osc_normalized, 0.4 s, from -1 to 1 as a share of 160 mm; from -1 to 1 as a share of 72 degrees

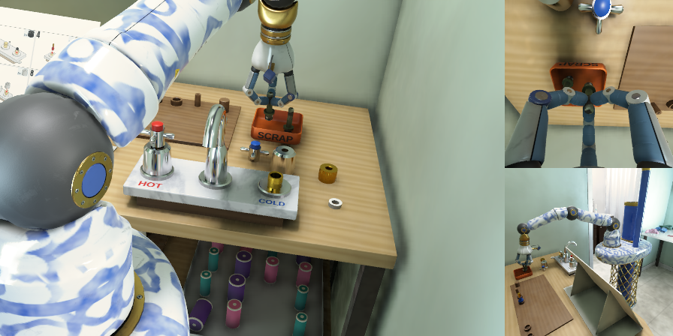R 718 -161 931, 15 -3 -99, 50 86 5, 6, tips 0 -11 131, 10 5 132, -10 6 132. Base. Camera -282 -191 1372, 85 4 -52, 11 -99 10

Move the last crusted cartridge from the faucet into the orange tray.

[0.014, -0.001, -0.172, 0.000, 0.000, 0.000, 1.00, 0.000, 0.000, 0.000, 0.000, 0.000, 0.000, 0.000, 0.000, 0.000, 0.000, 0.000, 0.000]
